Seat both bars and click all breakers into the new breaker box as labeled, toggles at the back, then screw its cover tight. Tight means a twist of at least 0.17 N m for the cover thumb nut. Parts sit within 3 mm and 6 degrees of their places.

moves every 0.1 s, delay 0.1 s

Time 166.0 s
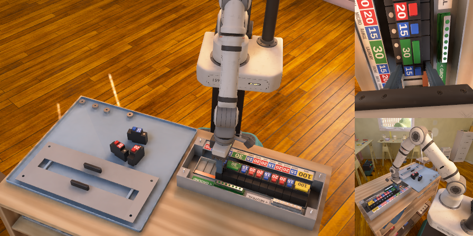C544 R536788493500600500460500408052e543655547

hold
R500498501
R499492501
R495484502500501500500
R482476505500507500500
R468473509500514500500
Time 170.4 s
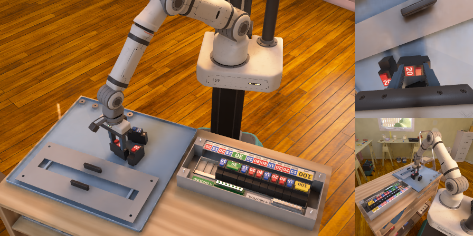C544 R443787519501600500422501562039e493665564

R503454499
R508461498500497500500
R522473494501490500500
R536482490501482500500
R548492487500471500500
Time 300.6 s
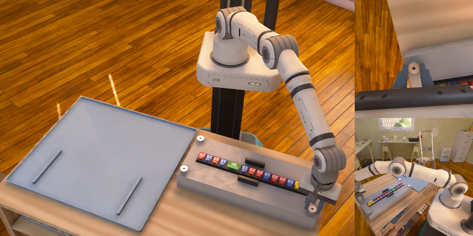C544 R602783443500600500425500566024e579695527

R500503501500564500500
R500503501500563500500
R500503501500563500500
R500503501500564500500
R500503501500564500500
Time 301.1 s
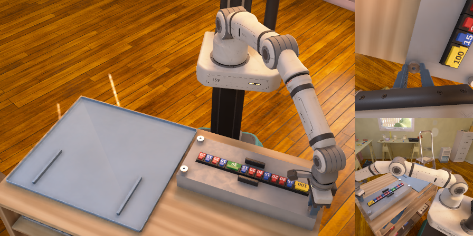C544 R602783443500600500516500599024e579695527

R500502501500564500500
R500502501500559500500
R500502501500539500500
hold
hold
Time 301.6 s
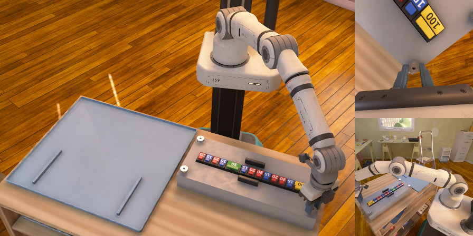C544 R602783443501600500587499549024e579694527

hold
R500500500
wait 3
R500501500500498500510
R500502501500493501500
R500502501500473501500
R500501500500451500500
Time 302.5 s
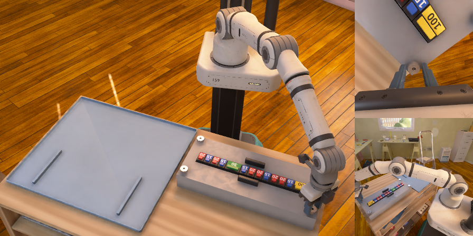C544 R602784443500600500579500562034e579695527

R500500500500440500500
R499500500500438500500
R500500500500437500500
R500500500500437500500
R500501500500437500500
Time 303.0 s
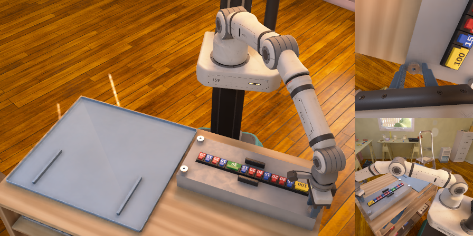C544 R602784443500600500492500600034e579695527

R500501500500437500500
R500501500500437500500
R500501500501437500500
R500501500501437500500
R500501500500438500500
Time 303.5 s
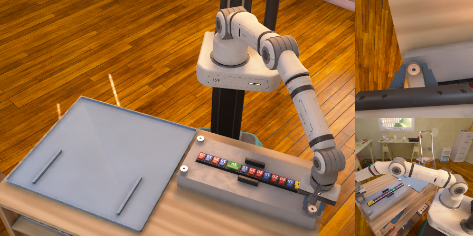C544 R602785443500600500407500536034e579695527

R500501501500438500500
R500501501500437500500
R501501500500437500500
R500500500500437500500
R500499500500437500500
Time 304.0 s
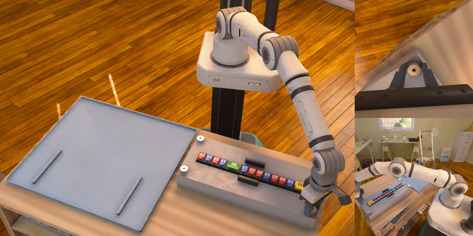C544 R602785443500600500427500432034e579695527

R500500500500437500500
R500500500500437500500
R500500500500441500466
R500499500500460500500
R500500500500482500500
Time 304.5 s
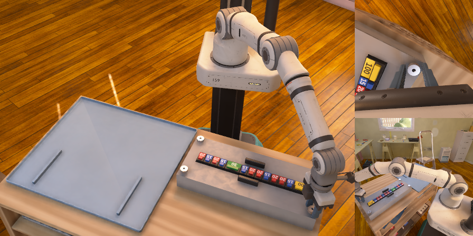C544 R602785443500600500529500404029e579695527

R500500501500497500500
R500500500500507500500
R500500500500528500500
R500500500500549500500
R500500500500560500500
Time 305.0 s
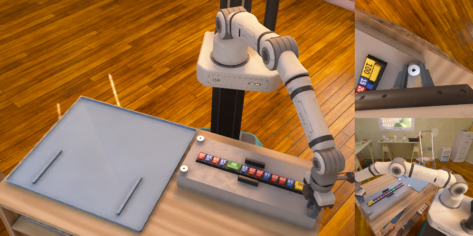C544 R602785443500600500507500400024e579696527

R500500500500562500500
R500500500500563500500
R500500500500563500500
R500500501500563500500
R500500501500563500500
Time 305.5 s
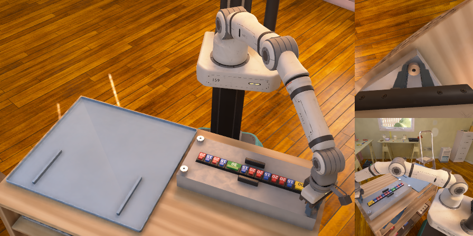C544 R602785443500600500414500449024e579695527

R500500501500563500500
R500500501500563500500
R500500501500563500500
R500500501500562500500
R500500501500562500500
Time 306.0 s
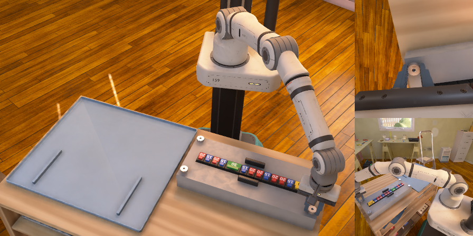C544 R602785443500600500417500556024e579695527

R500500501500563500500
R500500500500563500500
R500500500500563500500
R500500500500563500500
R500500500500563500500
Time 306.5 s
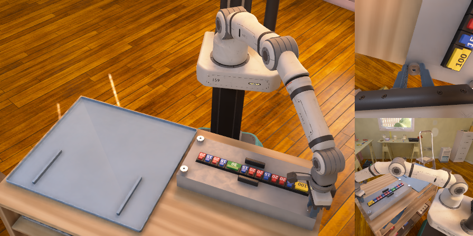C544 R602785443500600500525500597024e579696527

R500500500500563500500
R500500500500559500510
R500500500500540500500
R500500500500519500500
hold
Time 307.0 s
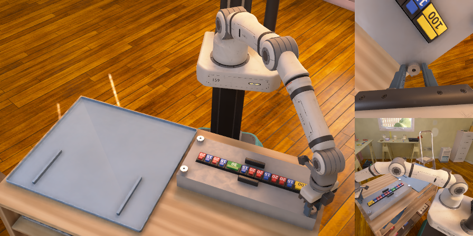C544 R602785443500600500587500550034e579696527

R500499501
hold
hold
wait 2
R500500500500475500500
R500500500500450500500
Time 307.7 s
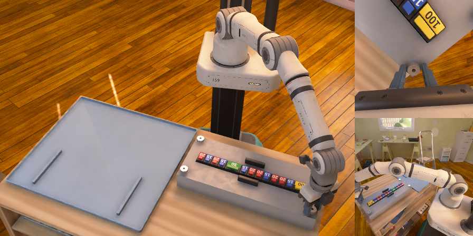C544 R602785443500600500588500548034e579695527

R500500500500438500500
R500499500500438500500
R500499500500438500500
R500500500500437500500
R500500500500437500500
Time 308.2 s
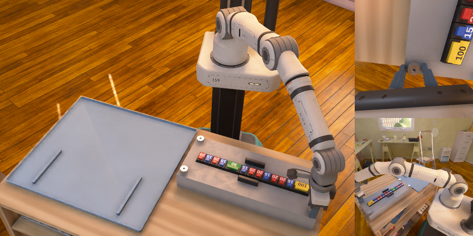C544 R602785443500600500496500600034e579695527

R500500501500437500500
R500499501500438500500
R500499500500438500500
R500499500500437500500
R500500500501437500500
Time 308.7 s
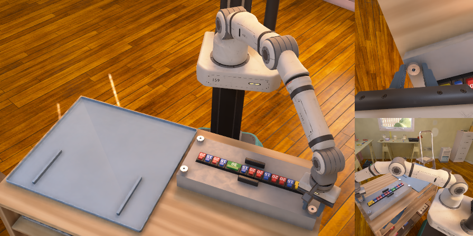C544 R602785443500600500408500540034e579695527

R500500500500437500500
R500500500500437500500
R500500501500438500500
R500500500500438500500
R500500500500437500500
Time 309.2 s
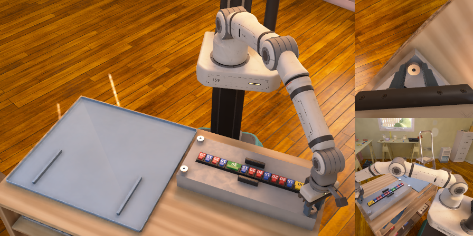C544 R602785443500600500424501435034e579696527

R500500500500437500500
R500499501500437500500
R500500501500437500500
R500500500500438500500
R500500500500441500466
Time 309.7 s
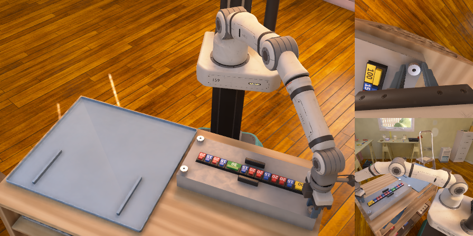C544 R602785443500600500526500403034e579696527

R500499500500460500500
R500499500500482500500
R500499500500497500500
R500499500499506500500
R500499500499528500500
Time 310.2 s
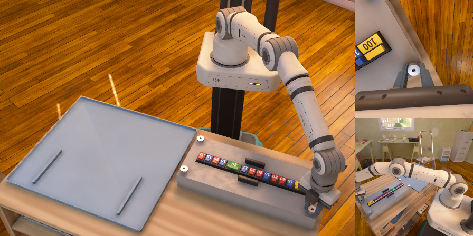C544 R602785443500600501567500426024e579696527

R500499500500549500500
R500499500500560500500
R500499500500562500500
R500499500500563500500
R500499500500563500500
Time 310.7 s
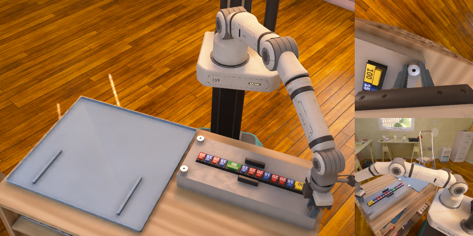C544 R602785443500600500493501400024e579696527

R500499500500563501500
R500499501500563501500
R500499501500563501500
R500499501500563501500
R500499501500563501500
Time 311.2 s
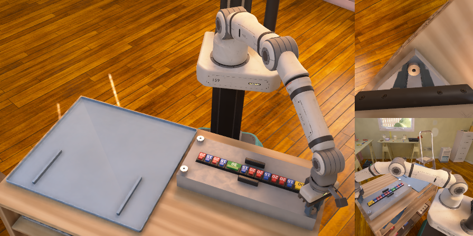C544 R602785443501600500407501463024e579696527

R500499501500563501500
R500499501500563501500
R500499501500563501500
R500499501500562500500
R500499501500562500500
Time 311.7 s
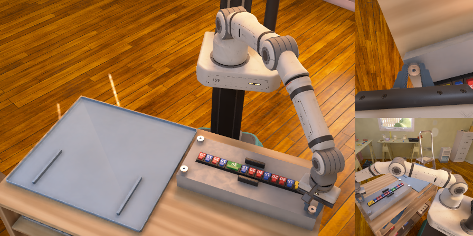C544 R602785443501600500427501568024e579695527

R500499501501563500500
R500499501501563500500
R500499500500563500500
R500499500500559500510
R500499500500540500500
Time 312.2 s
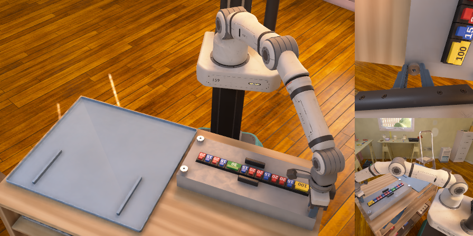C544 R602786443500600500529500596024e579695527

R500499500500519500500
hold
hold
hold
hold
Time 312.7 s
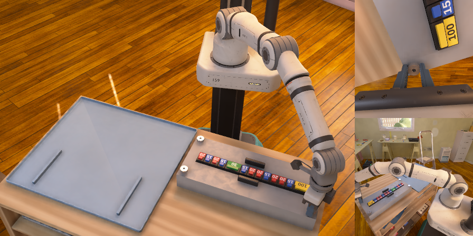C544 R602785443500600500562500578029e579695527

hold
hold
R500500501501475500500
R500500501501450500500
R500500500500439500500
R500500500500438500500
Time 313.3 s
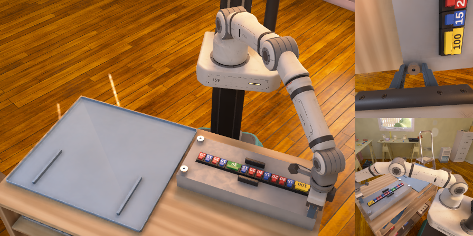C544 R602785443500600500532500595034e579696527

R500499500500437500500
R500499501500437500500
R500500501500437500500
R500500500500437500500
R500500500501437500500
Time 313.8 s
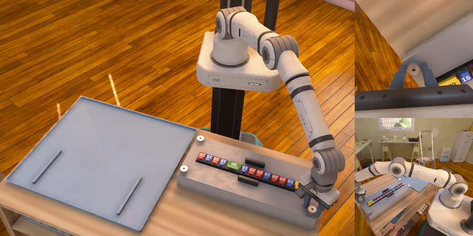C544 R602785443500600500429500571034e579695527

R500499500501437500500
R500499500500437500500
R500500500500438500500
R500500501500438500500
R500500500500437500500
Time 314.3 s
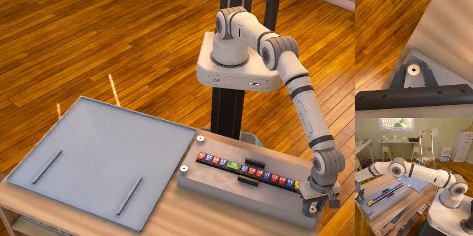C544 R602785443500600500410500457034e579696527

R500499500500437500500
R500499500500437500500
R500500500500437500500
R500500500500437500500
R500500501500437500500
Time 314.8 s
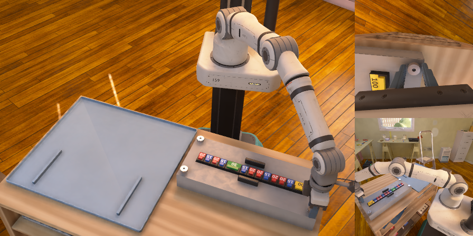C544 R602785443500600500489500401034e579696527

R500500501500441500466
R500499500500460500500
R500499500500482500500
R500500500500495500500
hold
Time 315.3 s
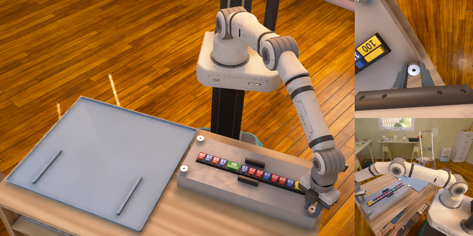C544 R602785443500600500565500424024e579696527

hold
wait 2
R500500500500502500500
R500500500500507500500
R500500500500526500500
R500500500500545500500
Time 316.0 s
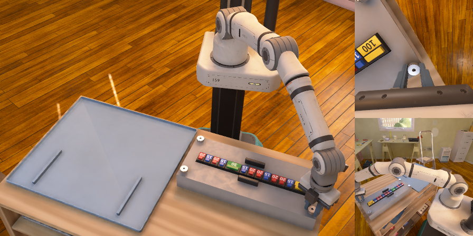C544 R602785443500600500562500422024e579696527

R500500500500554500500
R500500500500556500500
R500500500500557500500
R500500500500557500500
R500500500500557500500
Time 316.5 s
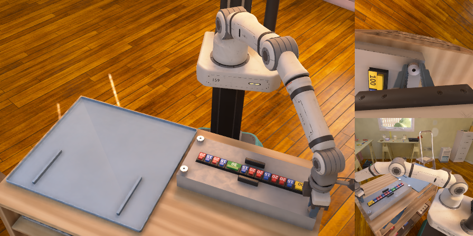C544 R602785443500600500476500403024e579696527

R500499501500557500500
R500499501500557500500
R500499501500556500500
R500499501500556500500
R500499501500557500500
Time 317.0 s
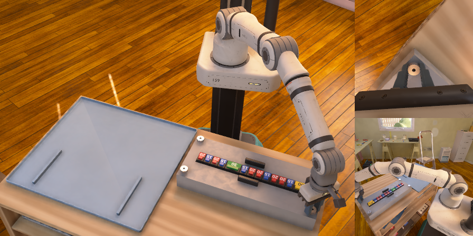C544 R602785443500600500402500478024e579695527

R500499501500557500500
R500499501500557500500
R500499501500557500500
R500499501500557500500
R500499501500557500500
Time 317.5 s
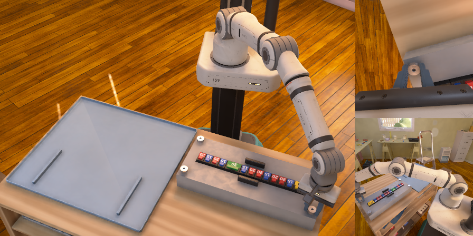C544 R602785443500600500423500564024e579695527

R500499501500557500500
R500499501500556500500
R500499501500555500500
R500499500500546500500
R500499500500535500500
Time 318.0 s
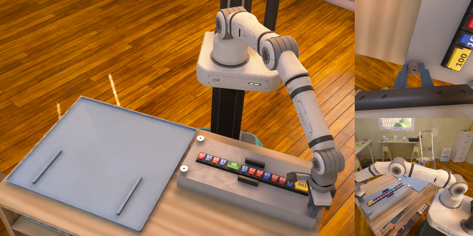C544 R602785443500600500513500599024e579695527

R500499500500524500500
R500499500500517500500
R500499500500511500500
R500499500500507500500
hold
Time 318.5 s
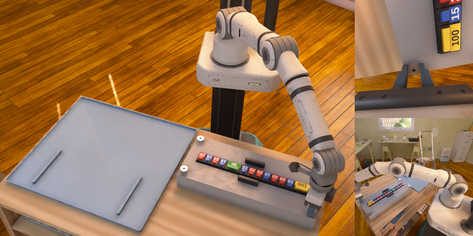C544 R602785443500600500552500585024e579696527

hold
R500499500500502500514
hold
hold
hold
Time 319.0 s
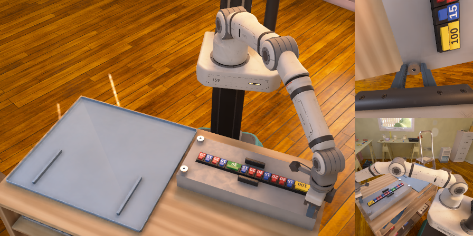C544 R602785443500600500554500584035e579695527

R500499501
R500493501
R500485502
R499471505
R498459510500500500532
